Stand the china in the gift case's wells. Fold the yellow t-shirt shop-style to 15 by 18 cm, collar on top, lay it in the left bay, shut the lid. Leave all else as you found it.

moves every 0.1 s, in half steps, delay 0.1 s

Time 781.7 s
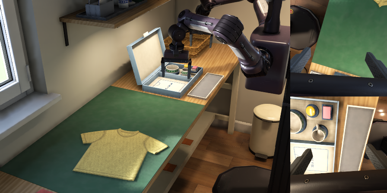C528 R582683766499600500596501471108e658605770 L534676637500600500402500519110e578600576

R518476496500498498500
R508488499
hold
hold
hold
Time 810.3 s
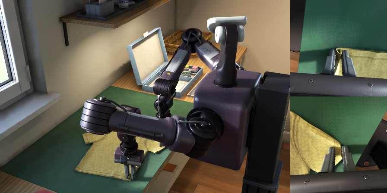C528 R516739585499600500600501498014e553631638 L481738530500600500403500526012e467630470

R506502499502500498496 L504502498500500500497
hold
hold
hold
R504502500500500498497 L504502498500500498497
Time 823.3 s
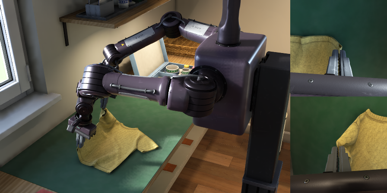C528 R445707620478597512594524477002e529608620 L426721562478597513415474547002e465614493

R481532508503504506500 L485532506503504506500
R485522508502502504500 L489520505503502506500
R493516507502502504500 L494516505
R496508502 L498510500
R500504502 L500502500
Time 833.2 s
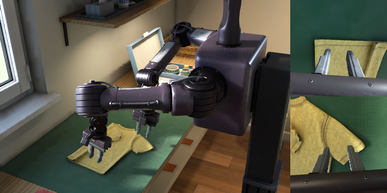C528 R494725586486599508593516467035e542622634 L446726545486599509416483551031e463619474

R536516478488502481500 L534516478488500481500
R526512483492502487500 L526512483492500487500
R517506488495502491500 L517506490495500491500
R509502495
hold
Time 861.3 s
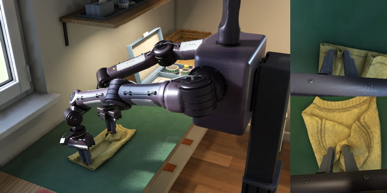C528 R456734607505600497581495441019e521633605 L435735551519597488417523551018e479636517

R494480505505500508500 L497480494507500511500
R495470509507500509500 L492468499512500517500
R497462510507498511507 L488458499512498521507
R508454517505498511500 L494454497510492519500
R521446526503496510519e528460553 L497448494510488515519
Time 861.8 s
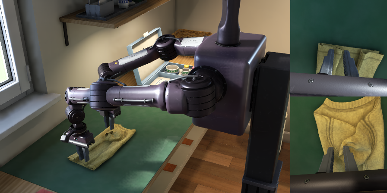C528 R453728610497600502581504442019e524628613 L432729551506600496414507551018e467628498

R532440535503494506500 L501442488508482513500
R540438538502492502521 L502440484507478509509
R540442536500492500500 L502446482505478506500
R536450530500494498504 L500454484505480506503
R527464521500496498500 L501466490502484504500
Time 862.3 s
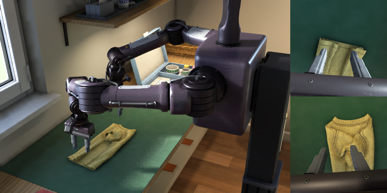C528 R461712619492600504584509447046e536617629 L431714548494600503407494535047e463620482

R517478512500496500500 L503478492500490502500e500486498
R509490505 L504490496
hold
hold
hold
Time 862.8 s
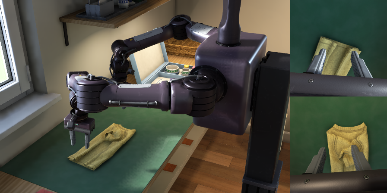C528 R465707622492600504586509449050e540613632 L431709547492600503404491527050e463617478

R504498498
B500500501
B501499508
B503497521
B506496536
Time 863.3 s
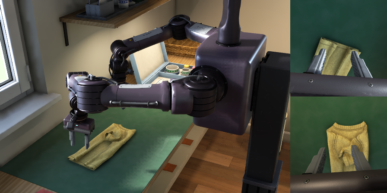C528 R463707621492600504586509451050e539613632 L431709545492600503404491526050e463617478

B508495550
B509494560
B510493567
B510493570
B510493570
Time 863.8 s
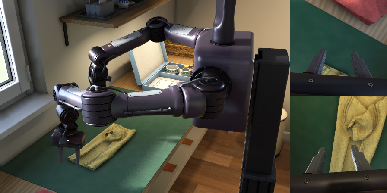C528 R440707598492600502595509470050e514613626 L425709517491600501400491504050e470617461

B510493567
B510494561
B508495551
B506496538
B503497524
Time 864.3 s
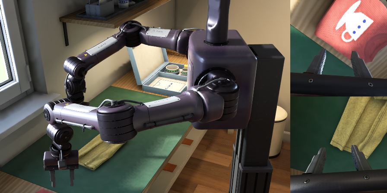C528 R422707569491600500599509493050e486613613 L426709487491600500402491482050e484617441

L504496502 B501499510
hold
hold
hold
hold
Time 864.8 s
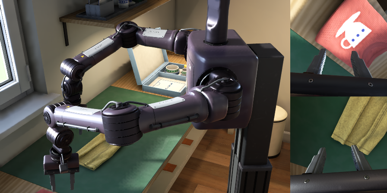C528 R421706566491600500600509496050e482613610 L427709483491600499403491479050e487617438

hold
hold
hold
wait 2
R502500500500496500500 L505500508500498500500
R502502500500492500500 L508502517502494502500
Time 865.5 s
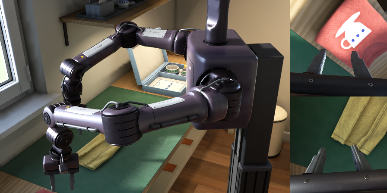C528 R421707566491600500600509496050e482613610 L427709483491600499403491479050e487617438

R500506498500486498500 L512504531504490502500
R500508498502480498497 L515504543504486502497
R500510498502474498500 L520506556506482503500
R498512498502470498500 L523508562506478503500
R498512498502468498500 L523508564506478503500
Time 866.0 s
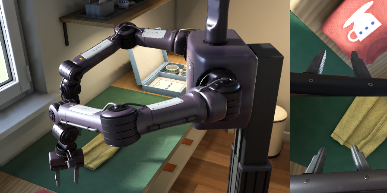C528 R420709565493600499599507512050e481614608 L429710493489599502406491468050e486619440

R498512498502468498500 L521508566508478503500
R498512498502468498497 L521508566509478505500
R498512498502468498496 L521508566509478505497
R498512498502468498500 L521508566508478503500e492514533
R500512496500468498500 L521508564508478503500e490514539
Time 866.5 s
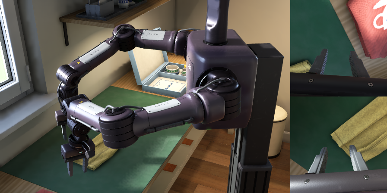C528 R418713565496600499591504541043e479615603 L435713511485599506415490448044e484625447

R498512498502470498500 L521508564506478503500e492516539
R498512498502470498497 L521508564506480503497e493520543
R498512498502470498500 L521510564508480503500e495520541
R500514498502470498500 L519512560508478503500
R500516498502474498500 L514514557506480503500
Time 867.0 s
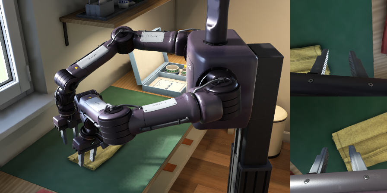C528 R417716564499600499575501566040e478615598 L440716529481598510428493431041e482629457

R500520498500478500497 L510520551504482502497
R500522500500480500500 L507526545504484500500
R502526502500482500500 L505530542504486500500
R502524500500486500500 L502526534504488500500
R502520500500490500500 L501522528504488500500
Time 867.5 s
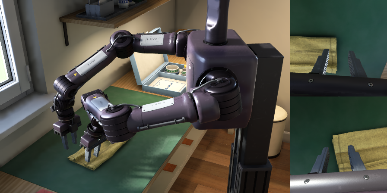C528 R416723564500600500558500581037e477619594 L442722544478597510441496419038e482635469

R502512498500494500500 L500516520502492500500
R504508498500496500500 L501510510502496500500
L502502504
hold
hold
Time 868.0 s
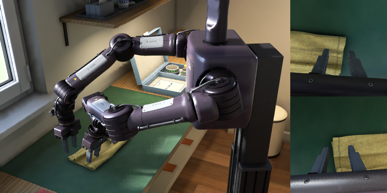C528 R416727564500600500554500584037e477621592 L441727549478597511447498415038e483638475

hold
R504498500
hold
R502498496 L502498496
hold
L502498496
hold
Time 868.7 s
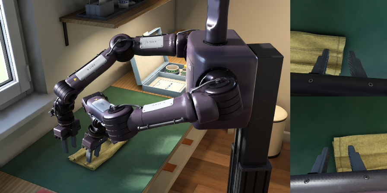C528 R415727564500600500554500584037e477621592 L441727548478597511447498415038e483638474

hold
R504500500502498500500 L504502498
R504504498 L502506498502500498500
R504512498504500500500e499528476 L502512498504500498500
R504518498506500499500e498536468 L502516496506500495500
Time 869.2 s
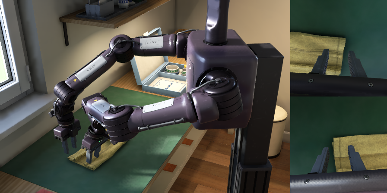C528 R415728564500600501553499585037e477622591 L441728548479597512447499415038e483638474

R508524495506500497500 L500520496506500495500
R506524495506500497500 L500522496508500495500
R506522497506500497500 L502522498
R506520499 L502520498504500498500
R504514500502500500500 L504516500
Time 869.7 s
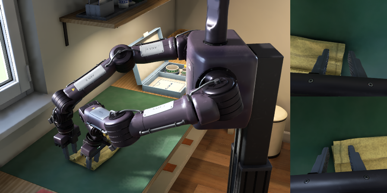C528 R416734563503600506553494585037e477629582 L441734548483597517447505416038e484642473

R506512501 L504514498
R506508499 L502510500
R506508499 L502508500
R504506500 L504506500
L502504498
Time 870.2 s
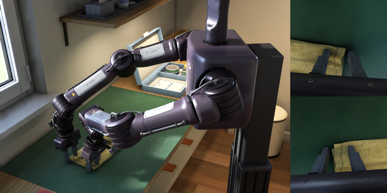C528 R416738563503600506553493585037e478633579 L441737548484597517447506416038e484644473

R506500499 L502502498
R506500501 L502502498
R506500501
hold
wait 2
R506500501500500502494 L502500498500500500494
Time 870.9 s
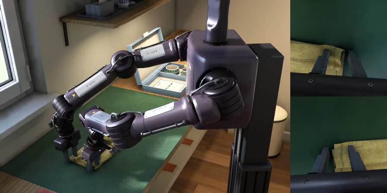C528 R416739563503600506553493585037e478634578 L441738548484597518446506416038e485644474

hold
R506498501500500500500
hold
hold
hold
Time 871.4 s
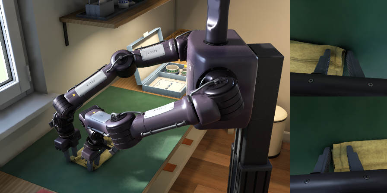C528 R416739563503600507553493585031e478634579 L441738548484597518446507416032e485644474

R504500500500500500495 L502500498498500500495
hold
L500502498500500502500
hold
hold
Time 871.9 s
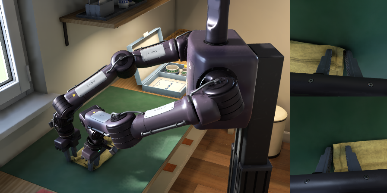C528 R416739564503600507553493585027e478634578 L441738548484597518446506416027e485644474

hold
R506500499500500502496 L502500498500500500495
hold
R504500500498500500500
hold
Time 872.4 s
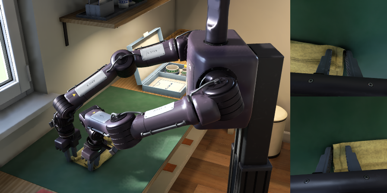C528 R416739564503600507553493585027e478633579 L441738548484597518446507416027e485644473

hold
hold
R504500498500500500495 L500502498498498500496
R506500499
L502502498500500500497
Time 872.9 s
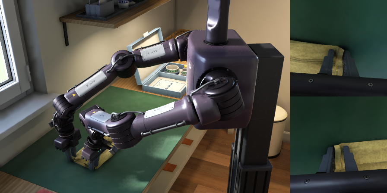C528 R416738564503600507553493585018e478634578 L441738548484597517447506416019e485644474

Le499494506
hold
hold
hold
R506500499500500500495 L500502498500500502497
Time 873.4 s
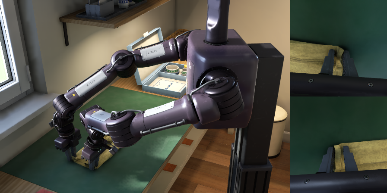C528 R416738564503600507553493585018e478634579 L442738548484597518446507416016e484643474

hold
L502502498
hold
hold
hold
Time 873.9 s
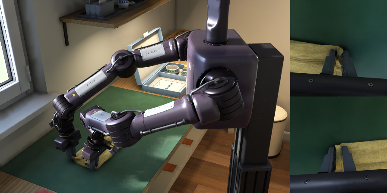C528 R416738564503600507553493585014e478634579 L442738549484597518446507416014e484643474

R506502499500500502496 L502502498498500500496
L502502500
R506502499500500500497 L502502500500500500496
hold
R506502499 L502502498500500500497
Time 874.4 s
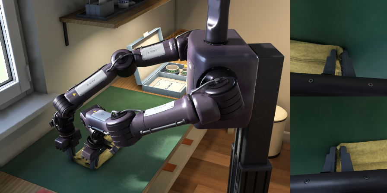C528 R416738564503600507553493584008e478633579 L442738549484597518446506416010e484643474

hold
R506502499498500500497 L502502500
hold
R506504499
R506504501
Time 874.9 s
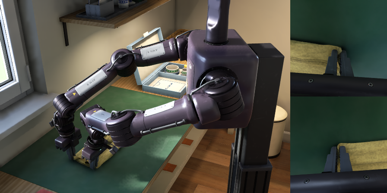C528 R416738564503600506553493585005e478633580 L442738549484597517446506416005e484643474

L502502502
R506504499500500500490
hold
hold
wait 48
R506500499
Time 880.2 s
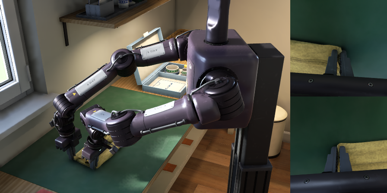C528 R416738564503600507553493585004e478633580 L442738549484597517446506416005e484643475

R506498499500500502500 L504498500
R504492502 L504492502
R504484504498500504500e496496523 L504484502498500502495
R508476503 L504476504
R509466507496500504500 L507468505498498502500
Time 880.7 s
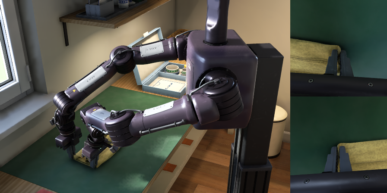C528 R416736565501600506553494585004e478631584 L442736549483597516446505416005e484643474

R509458509497500506500 L509462507
R511456511496500504500 L511460509498500502500
R514456515494500503500 L511458513498500502500
R516456516492500503500 L514456519498500504500
R516458520494500505500 L516458520
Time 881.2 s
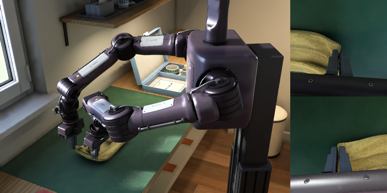C528 R419725568497600502553500585004e478622599 L444725552481597515447503415003e483639475

R516462520494500503500 L517462522500500502500
R516468518494500501500 L514468519500500502500
R514474515496500500500 L511476513
R509482509498500502500 L509484509e499490512
R507490505 L507490505500500502500e499492512
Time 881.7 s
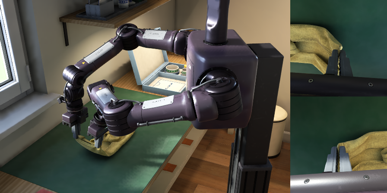C528 R422717573494600497553505585004e482616612 L447717558479597515447501415003e482635477

R504494502 L504494502e499494508
hold
L502498498500500500500
hold
hold
R506496503498500500500 L506496501
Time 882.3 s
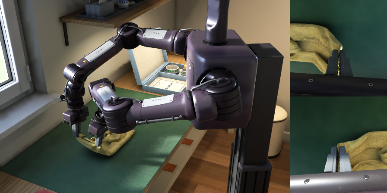C528 R422716574494600497553505585004e483616614 L447716558478597514447501415003e482634478

R509492509 L509490507
R514484515496500502500 L514484517502500500500
R517478522494500503500 L519478522504500498500
R521474530492500503500 L523474530504500498500
R524474534492500503500 L526474533506502497500
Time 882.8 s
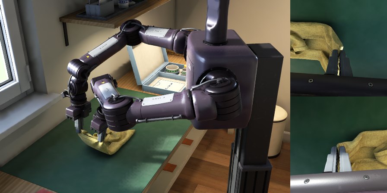C528 R425712578493600494553509584004e487614620 L450712563479597516447503415003e482633480

R526476537490500503500 L526476535506502497500
R526478535491500505500 L524478536508500497500
R524482532491500505500 L522482532508500497500
R521486528492500503500 L521486528506502497500
R516490520494500503500 L516490518504500498500
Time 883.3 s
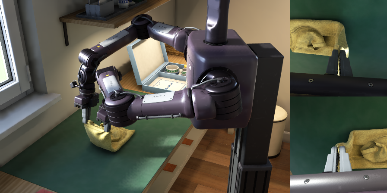C528 R431707588489598485552518583004e498612635 L456707573482596522446509416003e483632485

R509492511496500502500 L509494511
R504494504 L506496503502500500500
hold
hold
hold
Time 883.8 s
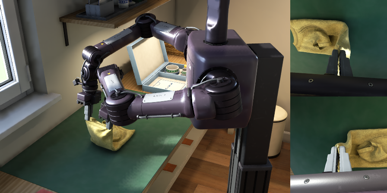C528 R433706591488598483552521583004e502612639 L458706575483596523446511416003e483632487

hold
hold
hold
R502498498 L502498498
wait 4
R502498498
R500498496 L501498494 B499499500
R499498492 L499498492 B499498500
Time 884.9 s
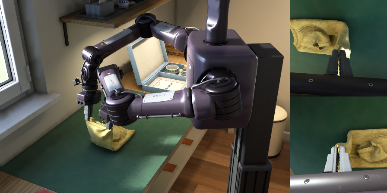C528 R432706591488598483552521583004e502612638 L458706575483596523446511416003e483632487

R499498488 L499498490 B498496499
R496498486 L499498488 B498495499
R496498486e487494487 L496498484 B497494499
R496498482 L494498483 B497493499
R494498479500498500500 L494498479 B496492498
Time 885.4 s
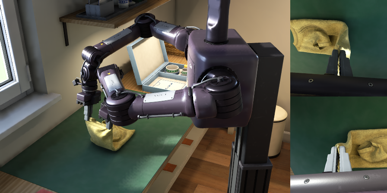C528 R432706591488598483552521583004e501612639 L458706575483596523446511417003e483632487

R493498477 L493500477 B496491498
R491498475 L493500475 B495490498
R491498473 L491498475500498500500 B495489498
R491498473 L491498473 B494489498
R489496471 L491498471 B494488498
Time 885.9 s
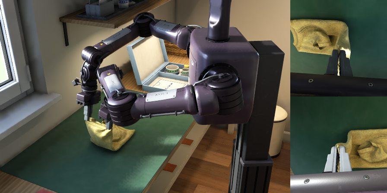C528 R432706591488598483552521583004e500612640 L458706575483596523446511417003e485633487

R488498467500498502500 L488498467 B493487498
R488498465 L488498465 B493486498
R488498467 L488498467500498500500e497494476 B493486497
R486496465 L488498467e497492476 B493486497
R486498465498498500500 L486500465 B493486497
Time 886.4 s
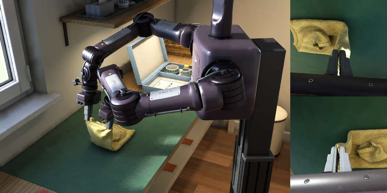C528 R432706591488598483552521583004e500612643 L458706575483596523446511417003e487632488

R486498463 L486498463 B493485498
R486498463 L486498463500498500500 B493485498
R486498463 L486498465 B493485497
R486498465 L488498465 B493485497
R486498465500498500500 L488498465 B492486497
